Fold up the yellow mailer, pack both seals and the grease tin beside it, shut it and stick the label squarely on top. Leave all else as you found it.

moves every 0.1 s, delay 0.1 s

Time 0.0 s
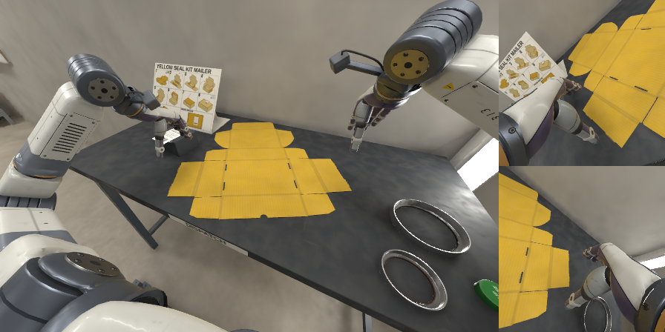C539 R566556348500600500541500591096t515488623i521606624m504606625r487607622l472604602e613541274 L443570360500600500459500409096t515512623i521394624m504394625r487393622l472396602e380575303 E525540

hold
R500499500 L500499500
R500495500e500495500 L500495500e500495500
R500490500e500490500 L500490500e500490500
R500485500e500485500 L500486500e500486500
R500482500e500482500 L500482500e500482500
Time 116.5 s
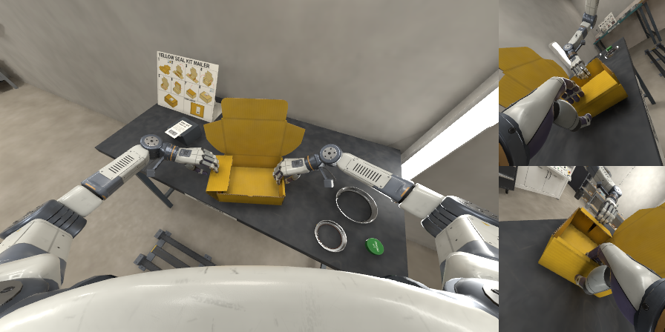C553 R534654344476597501403476505004t516538622i522556625m504557624r488558621l472560609e617596283 L459643349550586498414550505040t516474624i521415625m504423624r488419622l473418609e387602281 E500554

L521504499499501497500i500504500m500496501
L520502499500500506500m500496501
L518500499500500510500m500496500
Ri498483492l501496499 L516499499501500510500m500497500
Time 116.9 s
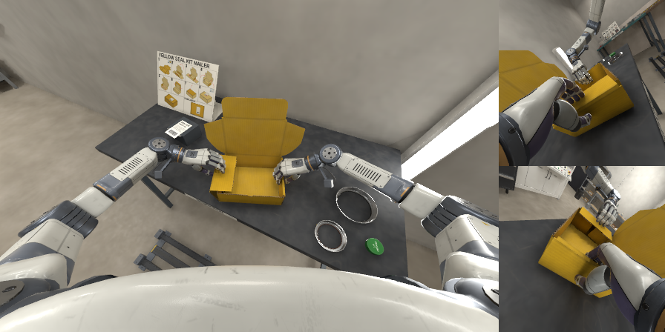C553 R534654344476597501403476505004t516538622i522556625m504557624r488558621l472560609e617596283 L466644349553585497415553506040t516474624i521419625m505419625r488419622l473418609e390604282 E500554

L515499499501500510500m500497500
L512500500501500509500m500499499
L507501500t500499499m500503499
Lm500504500
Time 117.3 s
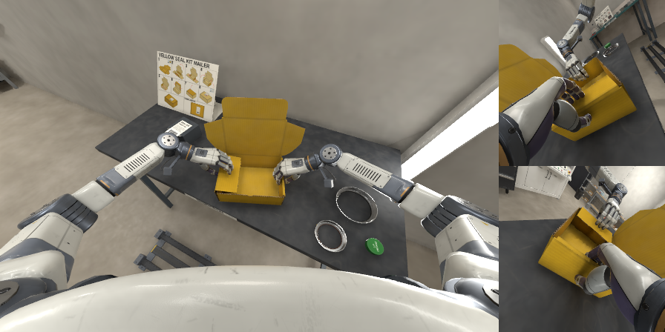C553 R534654344476597501403476505004t516538623i523556625m504557624r488558621l473560609e617596283 L472644348539592498408539506043t516475624i521419625m505416624r488419622l473418609e390601286 E500554

Lt500498499i500501500
hold
Lt501497500m499502500
hold
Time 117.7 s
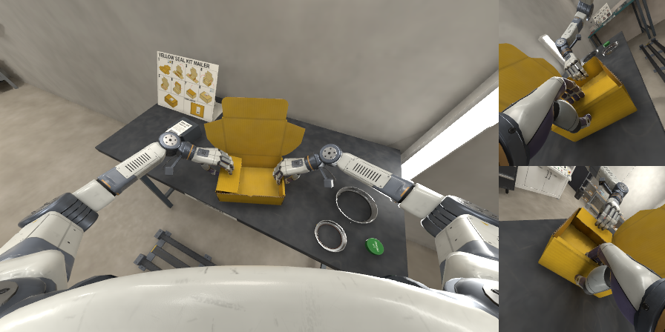C553 R534654344476597501403476505004t516538623i523556625m504557624r488557621l473560609e617596283 L472644348539592498408539506041t516475623i521419625m504419625r488419622l473418609e390601285 E500554

L500500500m500503500
L500499498m500503499
L501499498t501497499
hold
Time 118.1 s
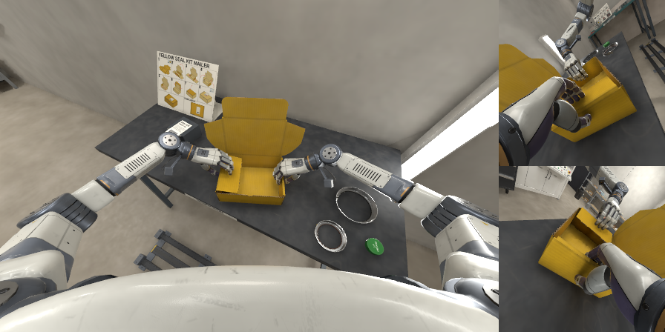C553 R534654344476597501403476505004t516538623i523556625m504557624r488557621l473560609e617596283 L472644348539592498408539506040t516475624i521419625m504421624r488419622l473418609e390601285 E500554

Lt501496499
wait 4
Lm501500500
hold
hold
Lt501496500m500500501
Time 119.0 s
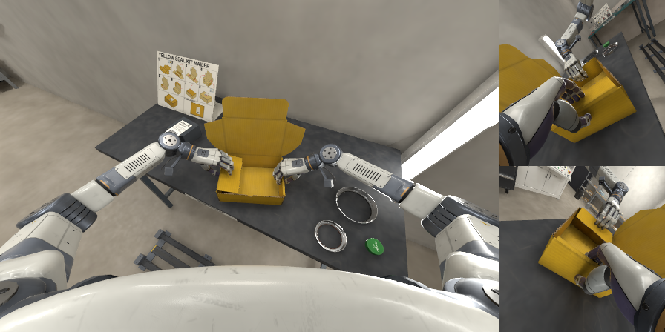C553 R534654344476597501403476505004t516538623i523556625m504557624r488557621l473560609e617596283 L472644348539592498408539506039t516473623i521419625m505420624r488419622l473418609e390601285 E500554

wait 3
Lt502497500
Rt503526488i497482491l500496499 Lt500502500i500505500r500505500l500504500
L502503501500500501500t499503500m499500500
L504506501500500503500t499503500i500505500r500505500l500504500e502497505
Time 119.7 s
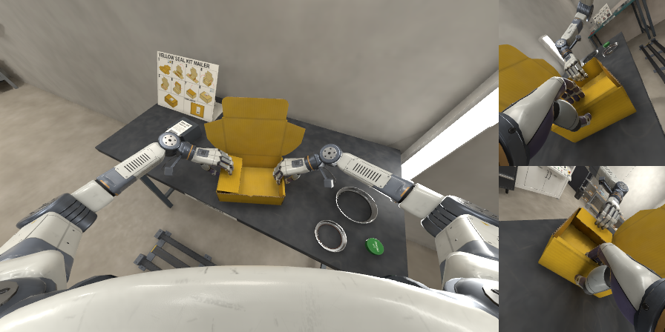C553 R534654344476597501403476505004t516538623i521556624m504557624r488557621l473560609e617596283 L472644348539592498408539506038t516474624i521420625m505420625r488420622l473419609e390601285 E500554

Ri502483493l501496499 L504509501500500505500t500495499i500501500m500501500r500503500l500503500
L502511501500500508500t501491499m500502500
L501512501501500510500
L501512501501500511500t500494499i500501500
